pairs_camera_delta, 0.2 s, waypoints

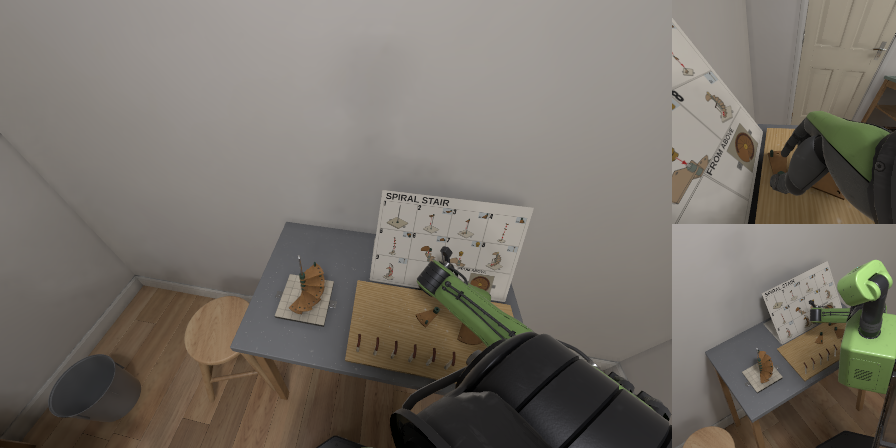R 384 213 779, 26 32 91, 87 32 -37, 18, tips 15 24 125, 15 69 125, 6 44 74, -10 40 66. Base. Head -29 46. Camera 775, 0 -70 -72

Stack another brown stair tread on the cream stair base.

position x=+1 y=+9 z=+6 rotation rx=+0.0 ry=-0.6 rz=+0.6 grip=+1 thumb thumb_x=+0 thumb_y=+0 thumb_z=+0 index index_x=+0 index_y=+0 index_z=+0 middle middle_x=+0 middle_y=+0 middle_z=-1 ring ring_x=+0 ring_y=+0 ring_z=+0 | base forward=+0 left=+0 turn_left=+0.0
